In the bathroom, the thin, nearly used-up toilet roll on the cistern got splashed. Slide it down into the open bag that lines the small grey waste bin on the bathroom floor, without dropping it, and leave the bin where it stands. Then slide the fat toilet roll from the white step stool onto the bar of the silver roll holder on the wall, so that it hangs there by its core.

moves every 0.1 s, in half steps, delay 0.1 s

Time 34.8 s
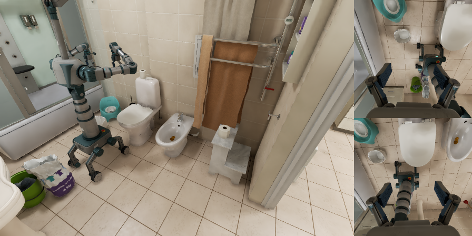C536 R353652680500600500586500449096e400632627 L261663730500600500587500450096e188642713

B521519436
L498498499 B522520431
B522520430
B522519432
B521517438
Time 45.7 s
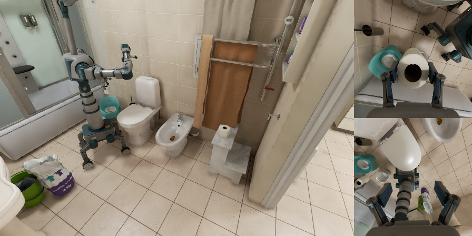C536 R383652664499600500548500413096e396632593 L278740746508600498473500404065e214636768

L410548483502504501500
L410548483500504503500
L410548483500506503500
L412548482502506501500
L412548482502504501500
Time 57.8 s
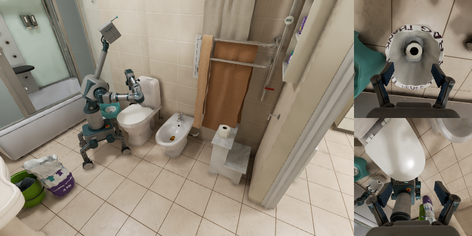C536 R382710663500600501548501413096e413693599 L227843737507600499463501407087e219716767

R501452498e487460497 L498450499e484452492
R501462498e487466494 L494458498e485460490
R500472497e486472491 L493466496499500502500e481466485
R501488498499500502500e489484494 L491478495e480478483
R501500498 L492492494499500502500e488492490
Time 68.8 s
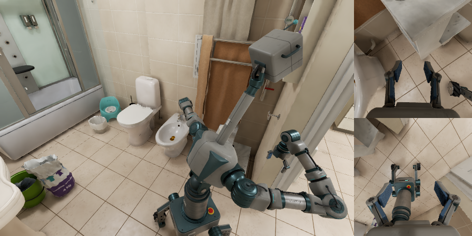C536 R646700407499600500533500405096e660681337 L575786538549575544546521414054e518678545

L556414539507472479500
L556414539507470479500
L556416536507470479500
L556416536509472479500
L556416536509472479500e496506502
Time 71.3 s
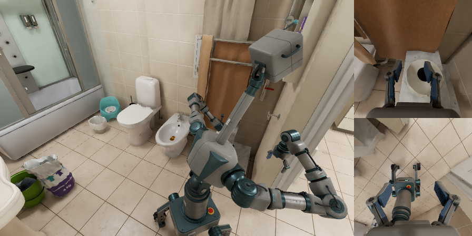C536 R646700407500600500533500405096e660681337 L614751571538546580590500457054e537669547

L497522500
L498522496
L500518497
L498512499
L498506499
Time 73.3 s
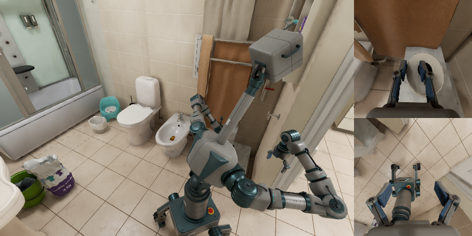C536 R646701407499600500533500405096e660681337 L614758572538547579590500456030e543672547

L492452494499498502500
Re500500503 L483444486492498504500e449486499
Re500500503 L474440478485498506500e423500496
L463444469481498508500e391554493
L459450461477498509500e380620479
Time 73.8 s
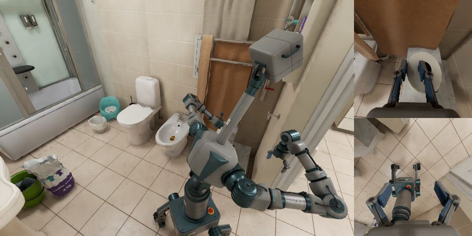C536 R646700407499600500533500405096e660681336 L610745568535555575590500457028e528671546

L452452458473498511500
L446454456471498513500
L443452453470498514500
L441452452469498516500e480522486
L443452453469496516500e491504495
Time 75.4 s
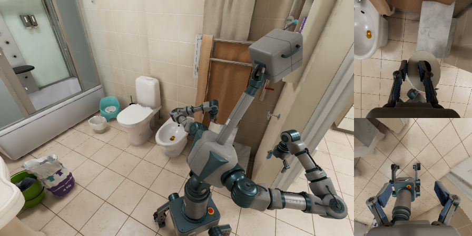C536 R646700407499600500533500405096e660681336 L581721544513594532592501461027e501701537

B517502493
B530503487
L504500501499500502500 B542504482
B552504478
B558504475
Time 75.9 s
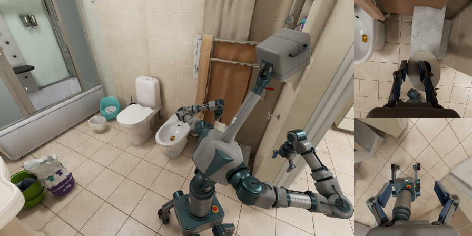C536 R657700408500600500529500404096e669681337 L597721547514594532590500457027e517701543

B561505474
L498494496 B559505475
B556504476
B548504479
B538503483
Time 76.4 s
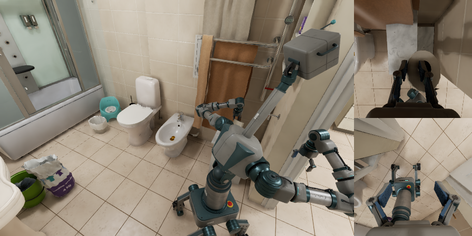C536 R687701408499600500520500402096e692681336 L641721553517594530586501449027e560701556

B526502489
B512501495
hold
hold
hold
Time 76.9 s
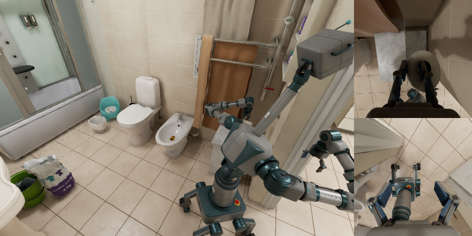C536 R698700407499600500516500401096e700680336 L657721554518594529584501446027e577701560

L501498498
hold
hold
L505486504497500500500
L514476511495498503500
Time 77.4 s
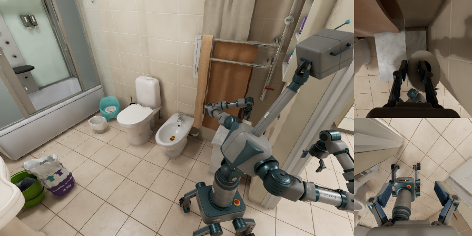C536 R698700407499600500516500401096e700681336 L657721554518594529584501446027e577701560

L526462522489496507500
L536448529485494509500
L545436537482494509500
L551428542480492509500
L549430541482492509500
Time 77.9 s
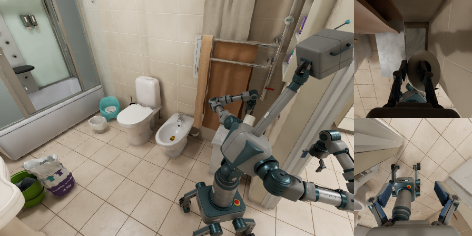C536 R698700407500600500516500401096e700681336 L665711561510598518586500449027e586687564

L542440534486494507500
L528456523489496504500
L517472514493498502500
L506484505
L500492500500500500500
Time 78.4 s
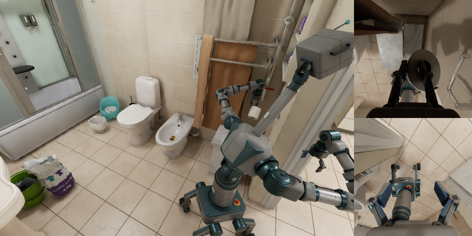C536 R698700407500600500516500401096e700681336 L676698569503600505589500454027e597667564

hold
hold
hold
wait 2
L495496496
hold
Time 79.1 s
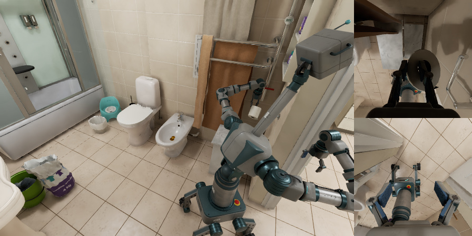C536 R698700407499600500516500401096e700681336 L676697569503600505589500454027e597667564

hold
L500494497
L501494498
L505492504
L511488512499500502500
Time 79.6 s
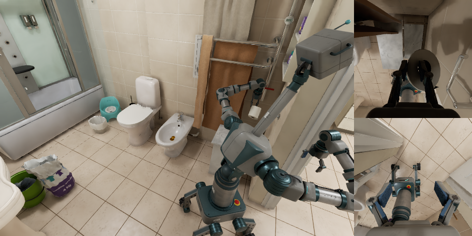C536 R698700407499600500516500401096e700680336 L676697569503600505589500454027e597667564

L524480525
L536474535
L548468545498500499500
L553464552e573450480
L557462550500498500500e584456473
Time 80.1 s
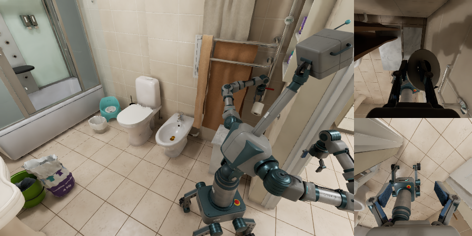C536 R698700407500600500516500401096e700680336 L686692579501600502589500454027e606657562

L557464544
L557470529501500498500
L552474512
L548478495
L547482484
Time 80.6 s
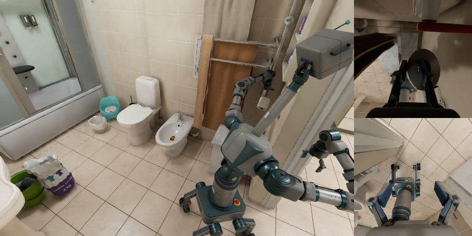C536 R698700407500600500516500401096e700680336 L701685587501600502589500454027e627648554

L545486477
L539490475
L530490476
L521492481
L510494488
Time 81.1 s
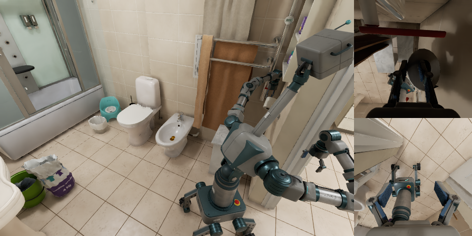C536 R698700407499600500516500401096e700680336 L713683582501600502589500454027e640646547

L502496491
hold
hold
hold
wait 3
L494494495
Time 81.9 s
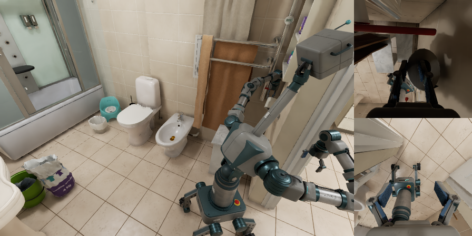C536 R698700407499600500516500401096e700680336 L714683581501600502589500454027e641646546

hold
hold
L498496496
hold
L497498495499500502500
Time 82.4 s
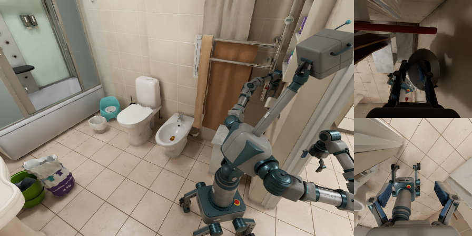C536 R698700407499600500516500401096e700680336 L714683581501600502589500454027e641646546

L495502493496500502500
L494504492496500502500
L494506492496500502500
L495506491496500502500
L495506491496500502500
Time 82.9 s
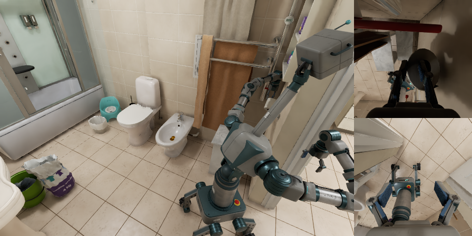C536 R698700407499600500516500401096e700680336 L713685580499600499589500454027e642647546

L495506491496500502500
L494506492496500502500
L494506492496500502500
L495506491496500502500
L495504491496502502500
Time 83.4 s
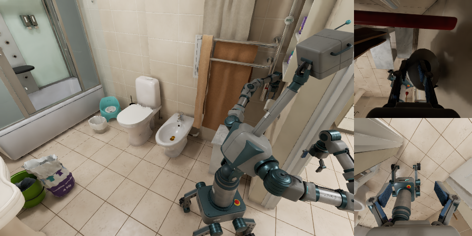C536 R698700407499600500516500401096e700680336 L713688579497600495589500454027e642648547

L495502493496502502500
L497500495
hold
hold
L495494496
L494498495499498502500
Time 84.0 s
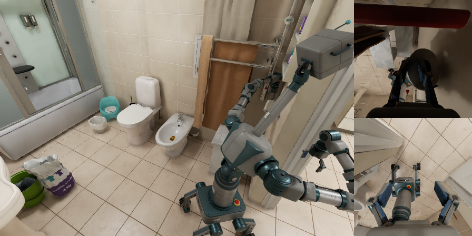C536 R698700407499600500516500401096e700680336 L712689578496600493588500453027e643649547

L492504494496498502500
L491512492495500503500
L488520493491500505500
L486528491488500505500
L485530490489500507500
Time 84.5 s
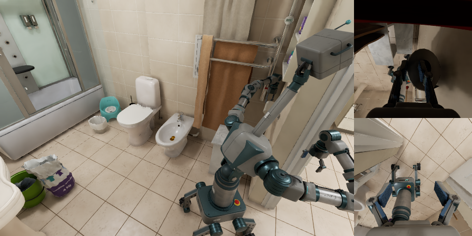C536 R698700407500600500516500401096e700680336 L711693577493599486589500454027e643651547

R498498499 L483528489491500508500
L481526485492502506500
L481526482492502504500
L481524482492500504500
L484520482493500505519
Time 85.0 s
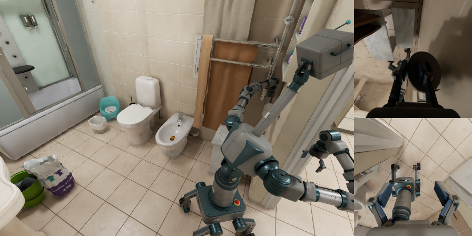C536 R698701407499600500516500401096e700681336 L707701574488596475589500455027e642655550

L486516483493502505500
L487510487
L486504491499500502500
L485500493496500502500
L484502492495500503500
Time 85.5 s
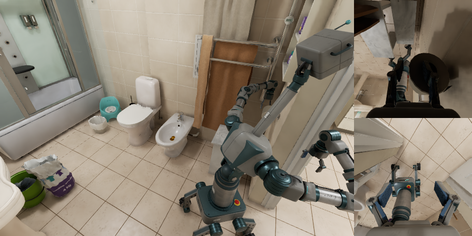C536 R698700407499600500516500401096e700681336 L704705571485594471589500455046e639657552

L482504490496500502500
L481502485496500502500
L482500480
L485500477
L485500474499500502500
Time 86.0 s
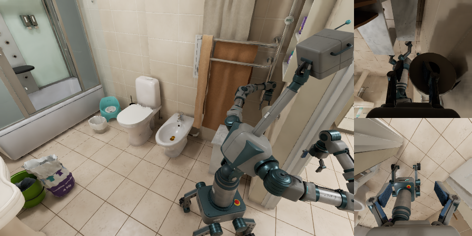C536 R698700407499600500516500401096e700680336 L700707568483593467589500454046e634658555

L483500473
L483502476499500502500
L487502481
L492498488
hold
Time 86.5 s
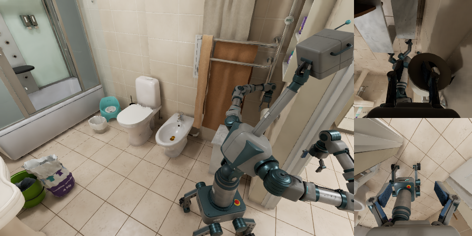C536 R698701407499600500516500401096e700681336 L697707562482593467589500454046e629658557

hold
L498494496
hold
L498494499
L499494504501500498500
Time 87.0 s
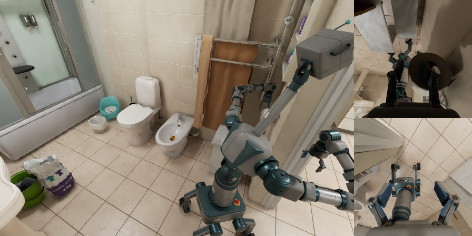C536 R698700407499600500516500401096e700681336 L697707562482593467589501454046e628658557

L501494511505500497500
L503492518511502493500
L497488526515502491500
L480484530518500491500
L461482535518500491500
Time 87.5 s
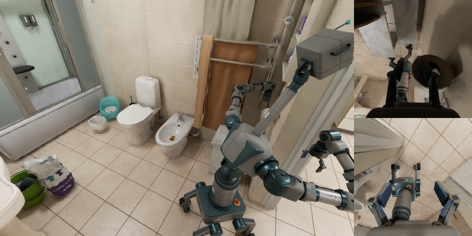C536 R698701407499600500516500401096e700681336 L697706567487596475589500454046e627657557

L442480535519500490500
L428480531519500490540
L421482518518500491540
L419486501516500493540
L425492485515500494532
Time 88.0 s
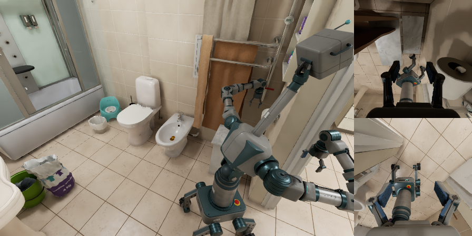C536 R698700407499600500516500401096e700681336 L679702575497600492589499454072e606662563

L435494478511500496500
L453496482507500498500
L472496487
L486496491
hold
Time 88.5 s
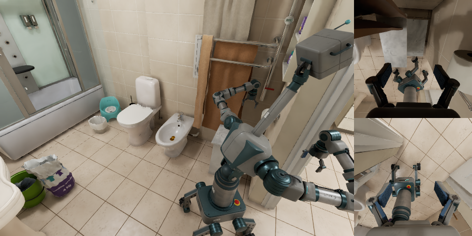C536 R698700407499600500516500401096e700681336 L667701572500600500589499454095e592676565

hold
hold
hold
L500496497
L501496498
hold
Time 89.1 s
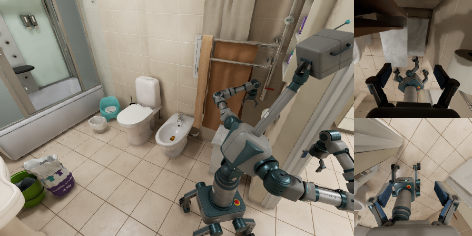C536 R698700407499600500516500401096e700681336 L667701572500600499589500454095e592676565

hold
hold
hold
hold
hold
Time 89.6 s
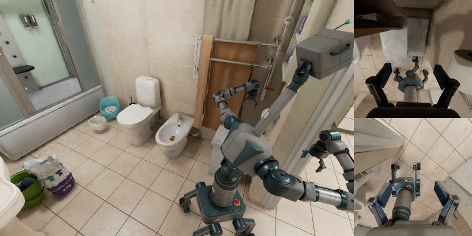C536 R698700407499600500516500401096e700681336 L667701572500600499589500454095e592676565

hold
hold
hold
hold
hold
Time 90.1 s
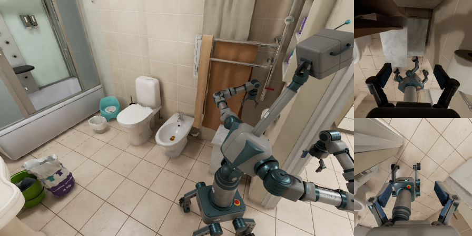C536 R698700407499600500516500401096e700681336 L667701572500600499589500454095e592676565

done
